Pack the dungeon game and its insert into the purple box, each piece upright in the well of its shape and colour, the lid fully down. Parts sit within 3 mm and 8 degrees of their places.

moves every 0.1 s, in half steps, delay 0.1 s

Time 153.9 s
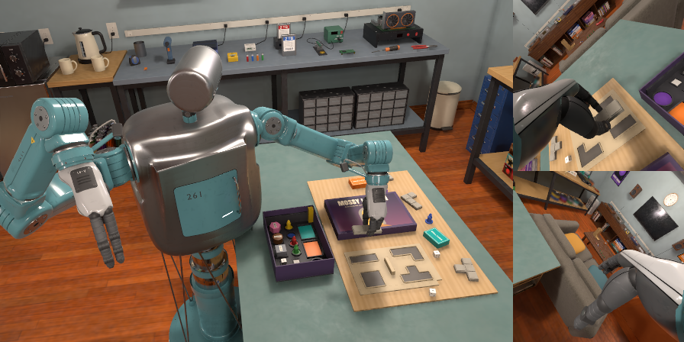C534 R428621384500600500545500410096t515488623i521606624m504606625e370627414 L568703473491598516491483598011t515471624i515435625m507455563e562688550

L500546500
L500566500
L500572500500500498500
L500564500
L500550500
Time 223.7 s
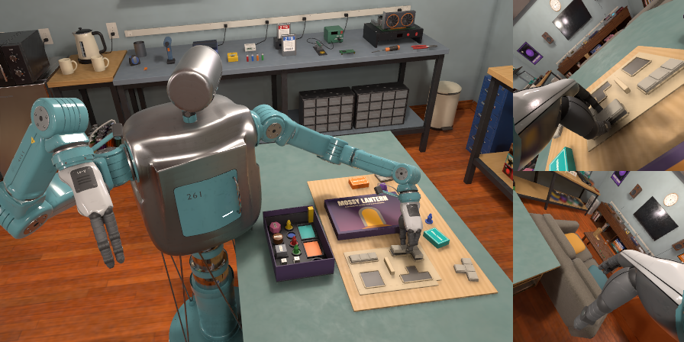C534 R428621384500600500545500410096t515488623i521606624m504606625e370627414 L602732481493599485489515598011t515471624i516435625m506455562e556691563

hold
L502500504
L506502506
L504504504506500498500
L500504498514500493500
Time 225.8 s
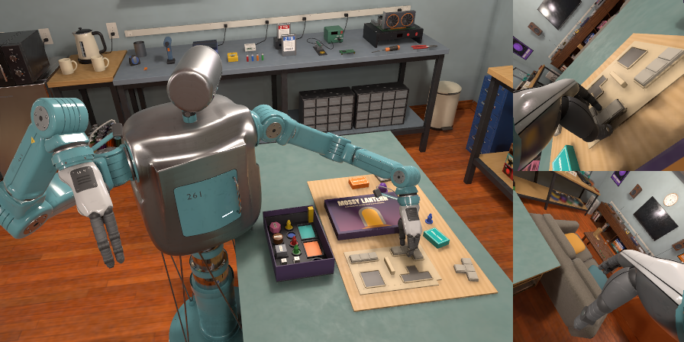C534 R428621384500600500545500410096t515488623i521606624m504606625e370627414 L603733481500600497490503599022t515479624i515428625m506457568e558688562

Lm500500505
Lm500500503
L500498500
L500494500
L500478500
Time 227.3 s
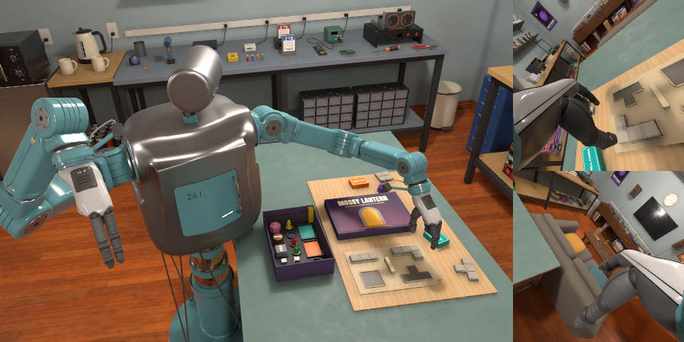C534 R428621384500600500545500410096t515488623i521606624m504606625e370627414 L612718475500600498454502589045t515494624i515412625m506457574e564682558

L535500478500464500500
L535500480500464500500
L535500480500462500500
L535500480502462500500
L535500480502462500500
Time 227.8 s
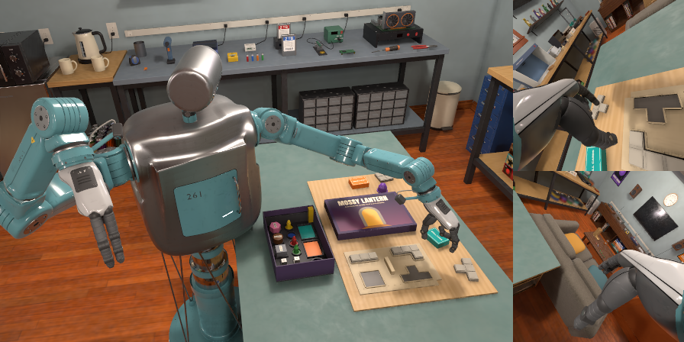C534 R428621384500600500545500410096t515488623i521606624m504606625e370627414 L622718470500600499427501568045t515494624i515412625m506457574e565684548

L535500480500464500500
L535500478500464498500
L535500478500462498500
L535500478500462500500
L535500480502464500500
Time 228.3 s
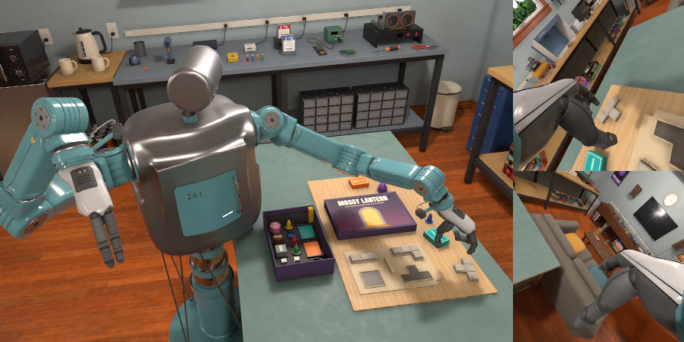C534 R428621384500600500545500410096t515488623i521606624m504606625e370627414 L631718464500600499408500540045t515494624i515412625m506457574e565684533

L535500482502464500500
L527506484502468500500
L519516487500478498500
L511518489500488498500
hold
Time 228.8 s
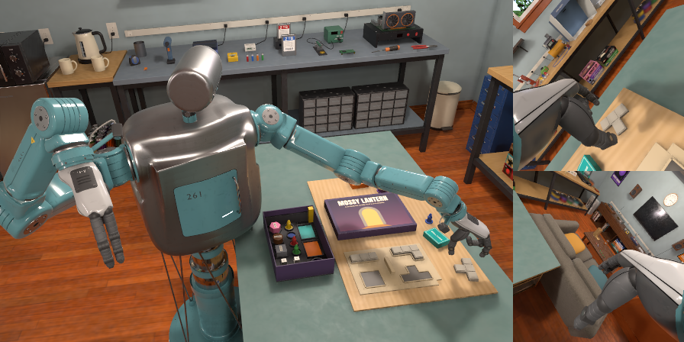C534 R428621384500600500545500410096t515488623i521606624m504606625e370627414 L638720460499600500401499515045t515494624i515412625m506457574e564680518

hold
hold
L502522502500498500500
L506542504
L504552502
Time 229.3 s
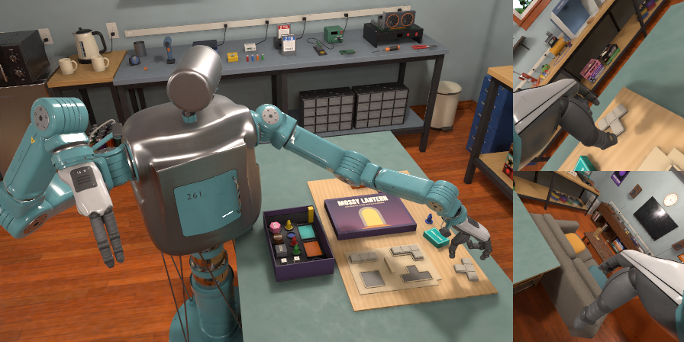C534 R428621384500600500545500410096t515488623i521606624m504606625e370627414 L639724460499600500401499513045t515494624i515412625m506457574e564680516

L502546500500500498500
L500542500
L500536502
L500522500
hold
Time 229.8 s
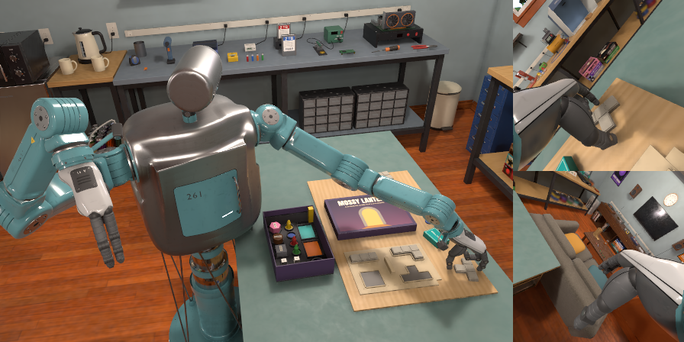C534 R428621384500600500545500410096t515488623i521606624m504606625e370627414 L639735460500600500401500513045t515494624i515413625m506457574e562683514

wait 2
Lt500500501
L500500500t500495501i499504501
Lt501493500i500506500
Lt501489500i500505500
Lt500492500i500504500
Lt500497500i500505500
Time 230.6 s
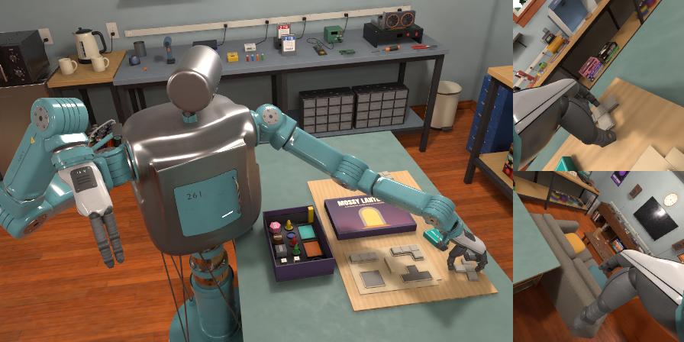C534 R428621384500600500545500410096t515488623i521606624m504606625e370627414 L639734460500600500401500513038t515490624i515417625m506457574e562683514

Lt500498500i500505500
Lt500501500i500501500
Lt500496500i501505500
Lt500490499i501509499m500500497
Lt500487498i501512498
Lm500500497
Lt500485498i501513498m500500497
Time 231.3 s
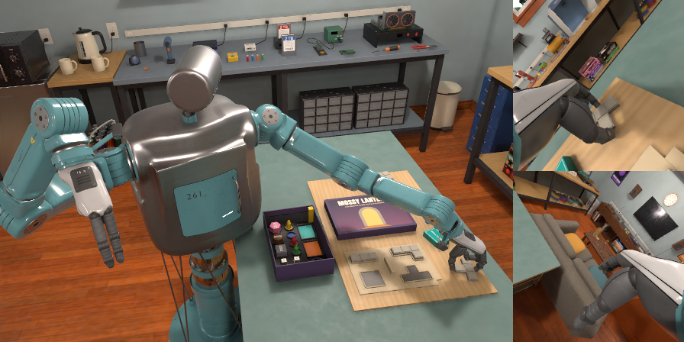C534 R428621384500600500545500410096t515488623i521606624m504606625e370627414 L639734460500600500401500513032t515486625i515422625m506457571e562683514

Lm500500497
Lm500500497
Lt501486498m500500497
hold
Lm500500497
hold
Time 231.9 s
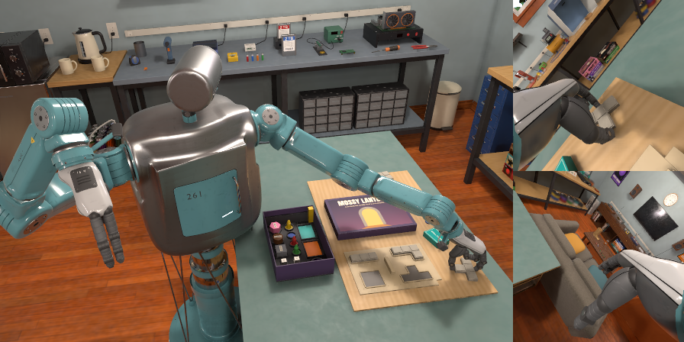C534 R428621384500600500545500410096t515488623i521606624m504606625e370627414 L639734460500600500401500513031t515486624i515422625m506457566e562683514

L502484500
L502456500m500499498
L496432498
L486426499502504500500
L478440499502514502500
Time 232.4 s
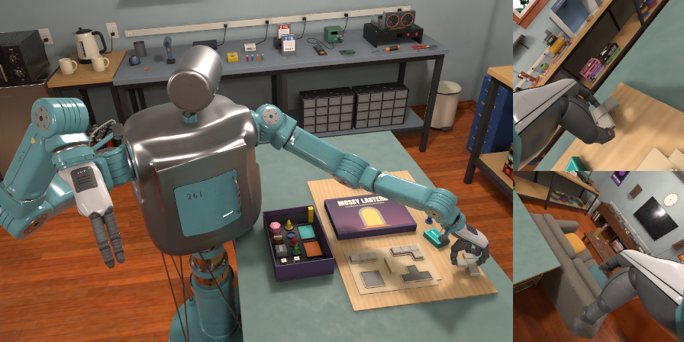C534 R428621384500600500545500410096t515488623i521606624m504606625e370627414 L639727460500600500401500513032t515485624i515422625m506456563e563682516

L476466499502528502500
L474486500504536502500
L470494498504538504500
L466498496504538504500e506502536
L462500496504540502500e506502536
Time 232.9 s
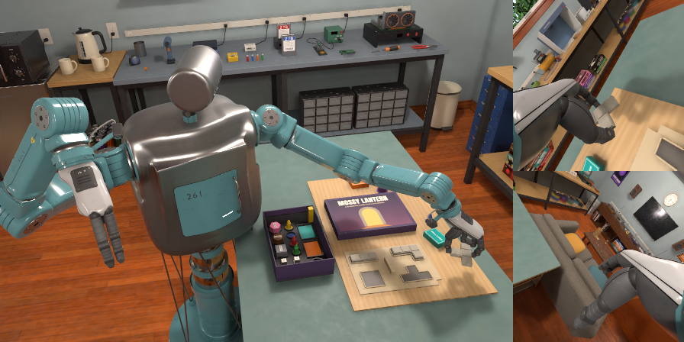C534 R428621384500600500545500411096t515488623i521606624m504606625e370627414 L632718460500600503407499536032t515485624i515422625m506455562e565683523

L464500498502540502500
L464500498502538504500
L464500498504538504500
L464500496504538502500
L464500496504538502500
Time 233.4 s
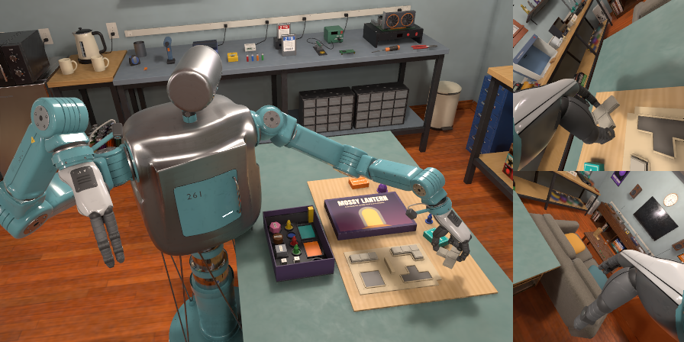C534 R428621384500600500545500411096t515488623i521606624m504606625e370627414 L623718459499600506425495566032t515485624i515422625m506455562e566683531

L462500496504538502500
L462500498504538500500
L464500498504538500500
L464500498504538502500
L462500498504538502500
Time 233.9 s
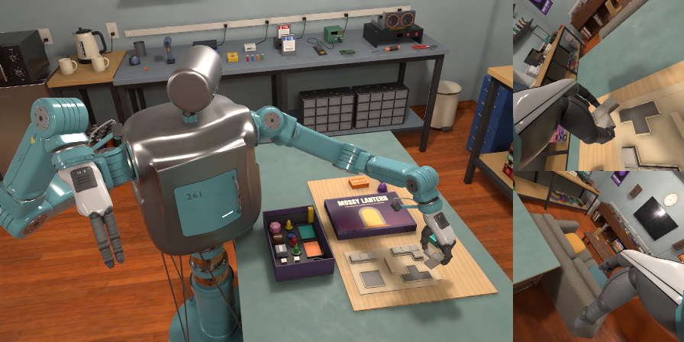C534 R428621384500600500545500410096t515488623i521606624m504606625e370627414 L613718459503599510452493588032t515485624i515422625m506455562e566683536

L462502498504538500500
L466504498504538500500
L472510498504532500500
L480520497502522500500
L486522499500512502500
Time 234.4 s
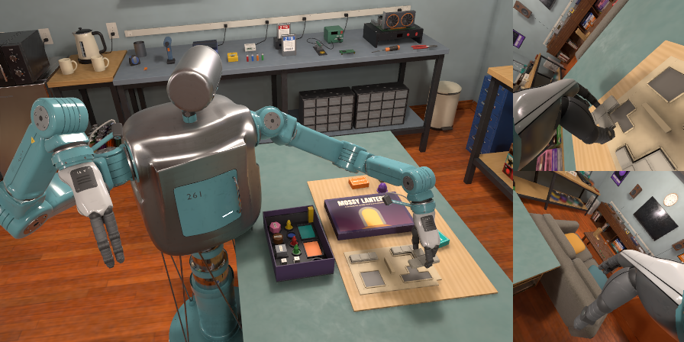C534 R428621384500600500545500410096t515488623i521606624m504606625e370627414 L604719458507599512484489598032t515485624i515422625m506455562e566683537

L494514500
L500504500
hold
hold
L500518502500500498500
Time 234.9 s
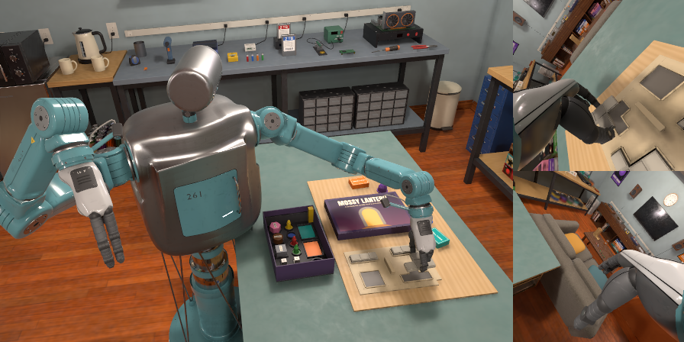C534 R428621384500600500545500410096t515488623i521606624m504606625e370627414 L602722458507599512489489599032t515485624i515422625m506455562e565684537

L498536502498500496500
L498542502
L500536500
L500524500
L500514500
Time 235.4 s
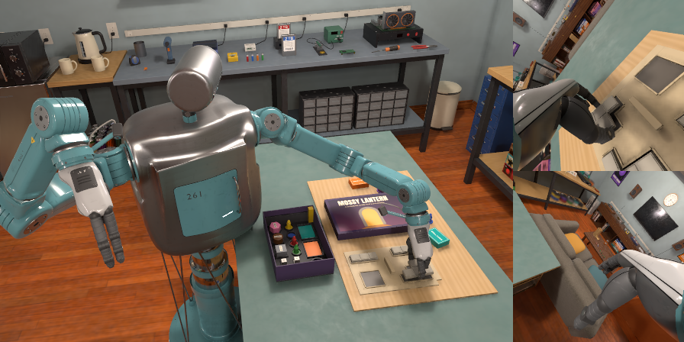C534 R428621384500600500545500410096t515488623i521606624m504606625e370627414 L602730458508599511489490599032t515485624i515422625m506455562e564687539

L500506498
L498504496
L496500496
L496500496
L498504500492500504500
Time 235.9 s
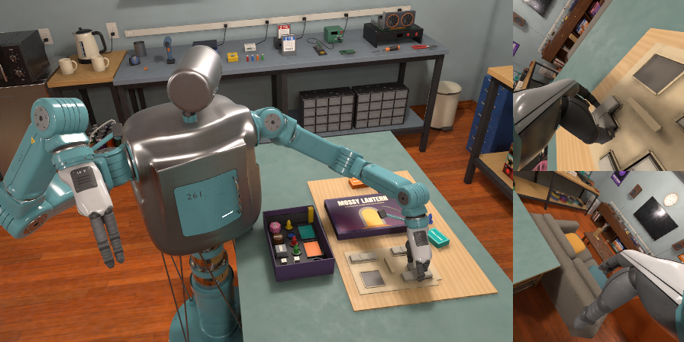C534 R428621384500600500545500410096t515488623i521606624m504606625e370627414 L602732457508599511489490599032t515485624i515422625m506455562e563688538

L502506504486500507500
L504506506483500509500
L504506504483500509500
hold
hold
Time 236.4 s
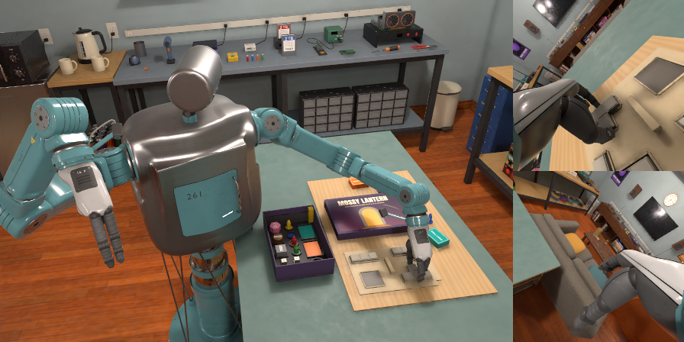C534 R428621384500600500545500411096t515488623i521606624m504606625e370627414 L602733458502600499489502599032t515485624i515422625m506455562e562690541

hold
Lt501490499i501510499
Lt500496500i500503500
Lt500501500i500499500
Lt500501500i500499500
Lt500502500i500499500
Lt500503500i500498500
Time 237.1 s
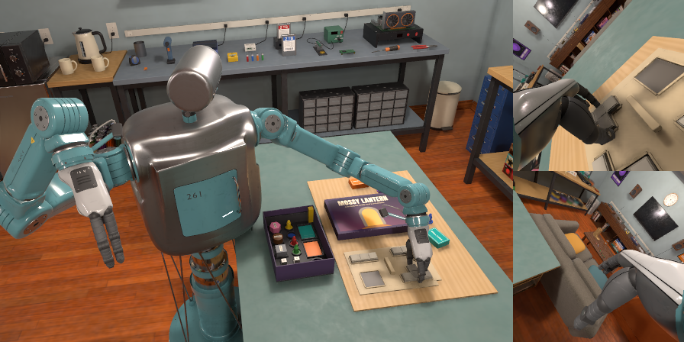C534 R428621384500600500545500410096t515488623i521606624m504606625e370627414 L602733458502600499489501599034t515487624i515420625m506455562e562690542

Lt500506500i500495500m500500502
Lt500508500i500494500m500501506
Lt500507500
Lt500503500m500500506
Lt500499500m500500506
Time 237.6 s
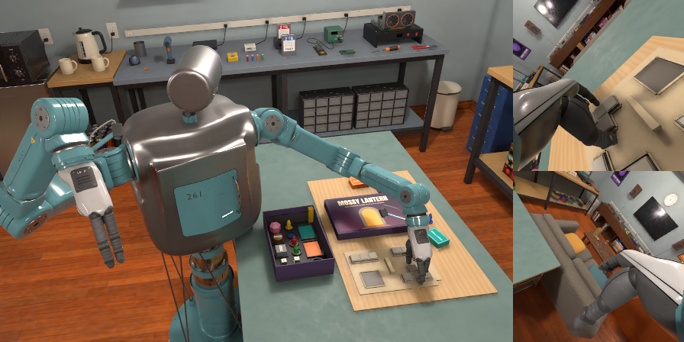C534 R428621384500600500545500410096t515488623i521606624m504606625e370627414 L602733458502600499489502599045t515495624i515413625m506457568e562690542

Lm500500505
L500498500t500499500
L500496500
L500488500
L500464500
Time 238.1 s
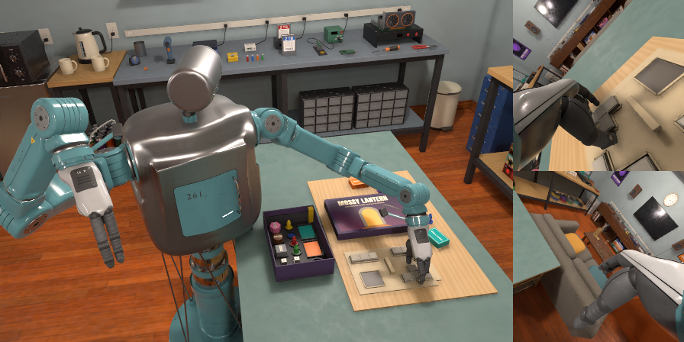C534 R428621384500600500545500410096t515488623i521606624m504606625e370627414 L602733458502600499489502599044t515494624i515413625m506456574e562690542

L500440504i500499500
L501434522500492502500
L505444546498482504500
L506468572498472504500
L508488590498466504500
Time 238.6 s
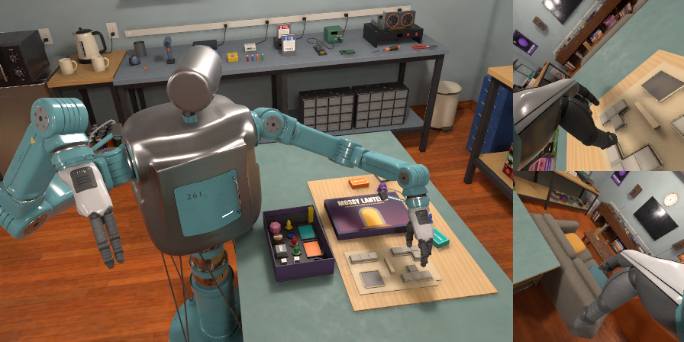C534 R428621384500600500545500411096t515488623i521606624m504606625e370627414 L603719464501600498480502598044t515494624i515412625m506456574e564685548

L508496598498462506500e476490594
L508498598498462506500e465506580
L508502600500462506500
L508502602500462506500
L508502602500460506500
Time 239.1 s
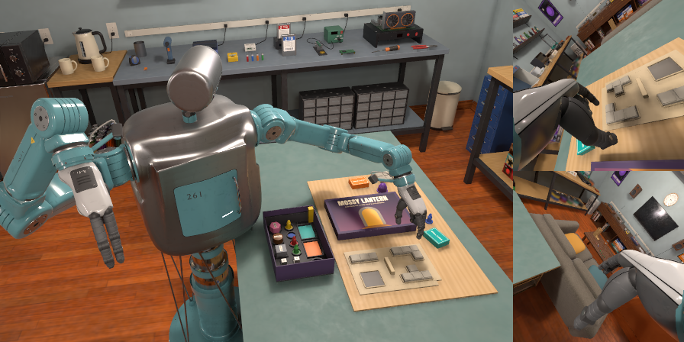C534 R428621384500600500545500411096t515488623i521606624m504606625e370627414 L604718489497600495449503586044t515494624i515412625m506456574e557684570

L510502602498460504500
L510504602498460504500
L508504602498462504500
L506504602498462504500
L506504602496460504500
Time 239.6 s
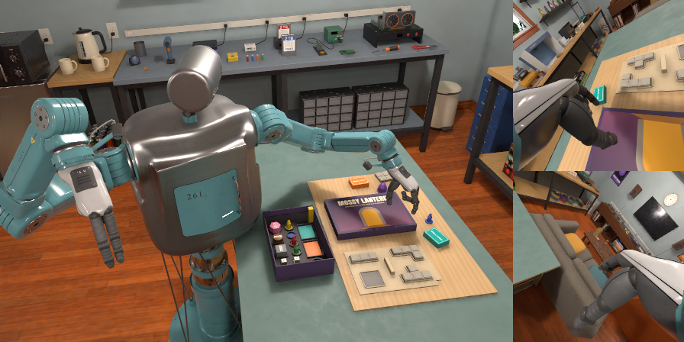C534 R428621384500600500545500410096t515488623i521606624m504606625e370627414 L607718516496600491422502563044t515494624i515412625m506456574e542691582

L506504602496460504500
L508502602498462504500
L508502602498462504500
L506502600496460504500
L506500600496460502500
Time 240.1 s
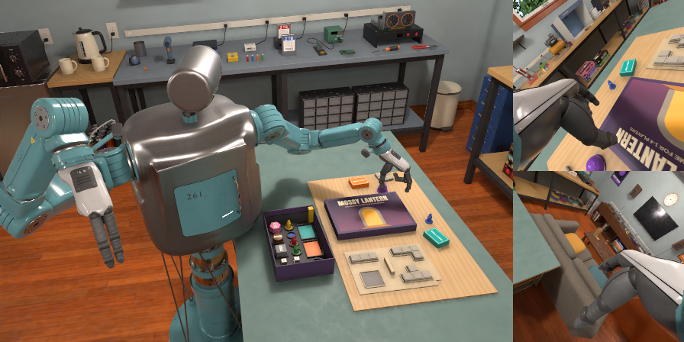C534 R428621384500600500545500410096t515488623i521606624m504606625e370627414 L608718542497599486405501531044t515494624i515412625m506456574e529696588

L508500600496462500500
L508502602496462500500
L508502600496462500500
L506502600496462500500
L506502594496462500500
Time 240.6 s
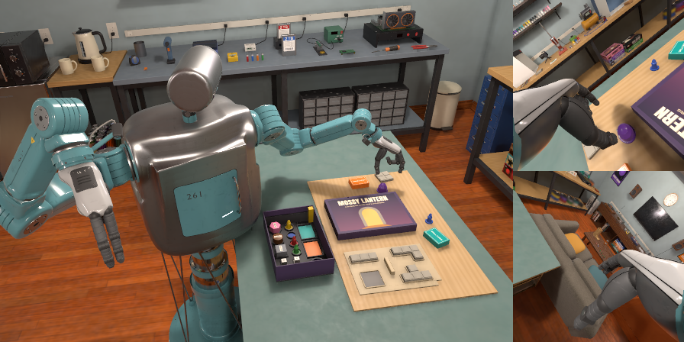C534 R428621384500600500545500410096t515488623i521606624m504606625e370627414 L610718568502598481400501497044t515494624i515412625m506456574e520697591

L504510572498470502500
L503518548498480500500
L501516524
hold
hold
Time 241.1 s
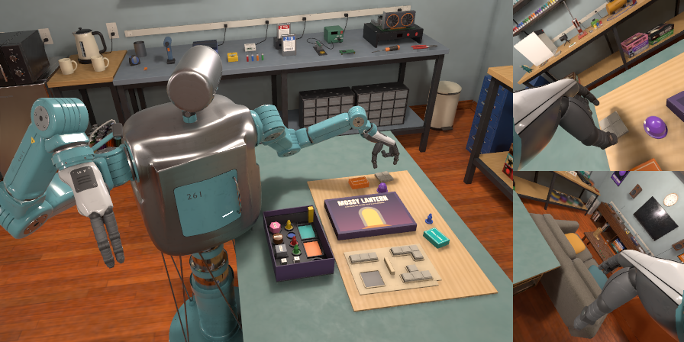C534 R428621384500600500545500410096t515488623i521606624m504606625e370627414 L611721582505598479403500478044t515494624i515412625m506456574e517698591

hold
L502522498502498502500
L504542498
L502550498
L500546500500498500500
L500542500
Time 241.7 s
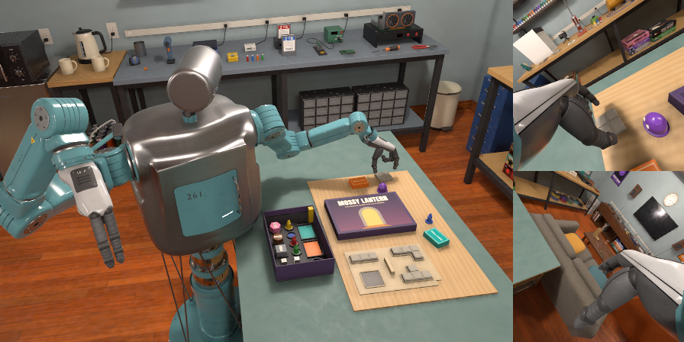C534 R428621384500600500545500410096t515488623i521606624m504606625e370627414 L612728582504598480403500477044t515494624i515412625m506456574e516700590

L500536500
L500522500
hold
hold
hold
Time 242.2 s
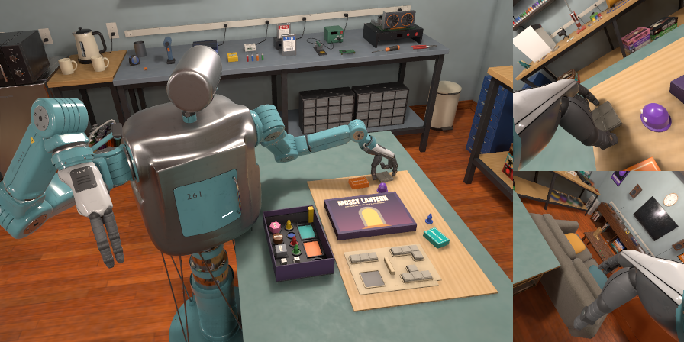C534 R428621384500600500545500410096t515488623i521606624m504606625e370627414 L612735582504598480403500476045t515494624i515412625m506456574e515702588

L500502500
Lt500497500i500504500
L500500500t500492500i500509500
Lt500497500i500503500
Lt500492500i501507500m500500499
Lt500487499i501512499m500500497
Lt500486499i501513499
Lt501486499i501513499m500500497
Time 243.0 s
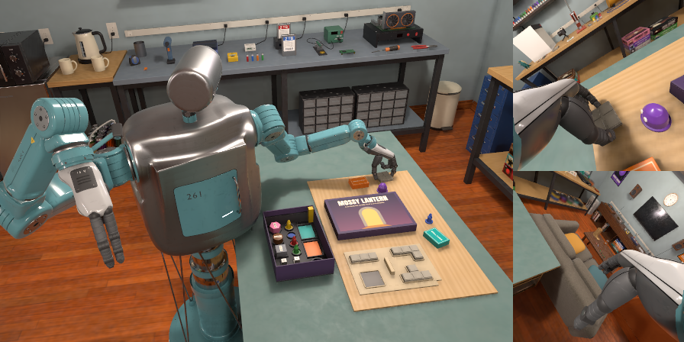C534 R428621384500600500545500410096t515488623i521606624m504606625e370627414 L612734582504598480403499476033t515487624i516421625m506456572e515702588

Lm500500497
Lt501486498i501513498m500500497
Lm500500497
Lm500500497
hold
Lm500500497
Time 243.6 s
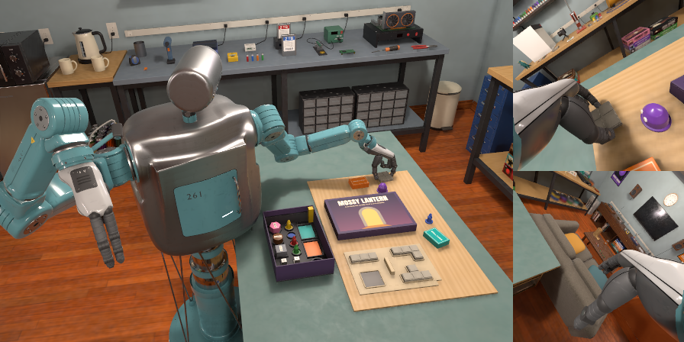C534 R428621384500600500545500410096t515488623i521606624m504606625e370627414 L612734582504598480403500476032t515486624i515422625m506456566e515702588

hold
L500484500
L500456500m500499499
L500430492500502500500
L497422478500506500500
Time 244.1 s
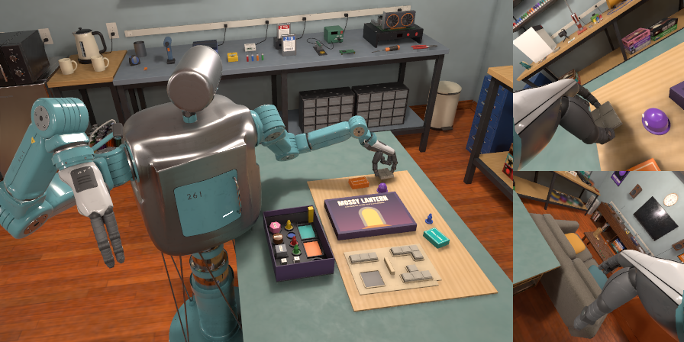C534 R428621384500600500545500410096t515488623i521606624m504606625e370627414 L612731582505598480403500476032t515486624i515422625m506456564e515701589

L489438451500514500500
L483468419498526502500
L480490399498532504500
L477498391498534504500
L477500389496536502500
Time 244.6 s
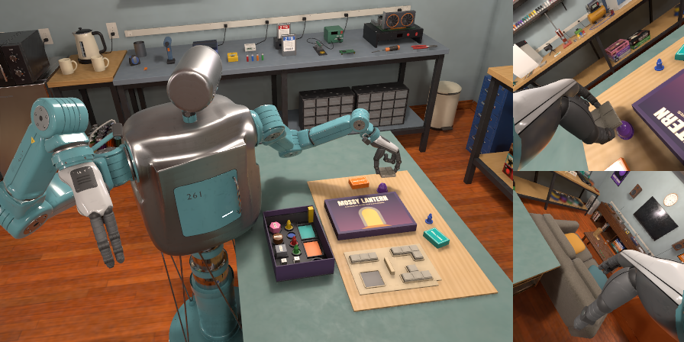C534 R428621384500600500545500410096t515488623i521606624m504606625e370627414 L608718564499598479400498495032t515486624i515422625m506455563e519699590

L477500389496536502500
L477500391496534502500
L473500391496534504500
L471500396496536504500
L470500406498536504500e533492490
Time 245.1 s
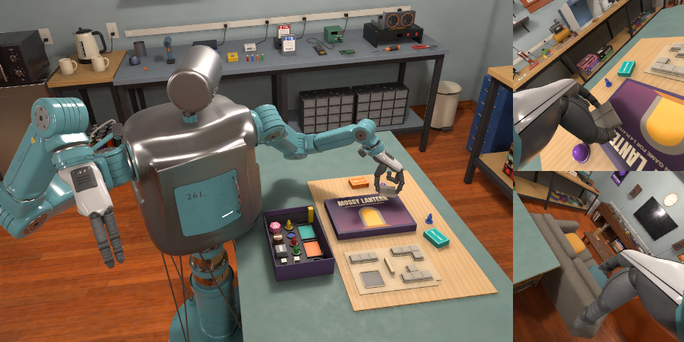C534 R428621384500600500545500410096t515488623i521606624m504606625e370627414 L601718535490597479404496527032t515486624i515422625m506455563e525700587

L471498414498538502500
L469498420498538504500
L467500420498538504500
L465500422498538504500
L465500422498538504500
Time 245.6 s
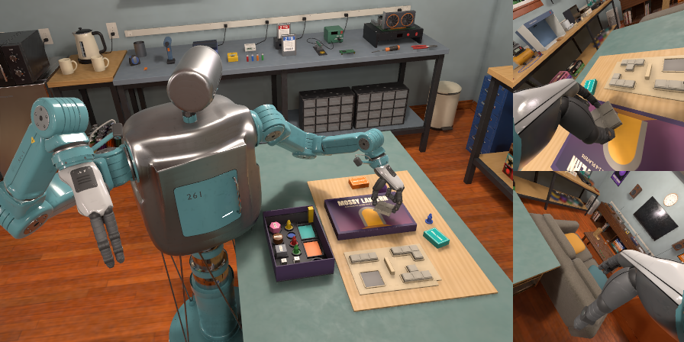C534 R428621384500600500545500410096t515488623i521606624m504606625e370627414 L592718513480597483418493558032t515486624i515422625m506455563e534697583

L467500422498538504500
L467500418498540504500
L466498412498538504500
L466498404498538504500
L466500400500538504500
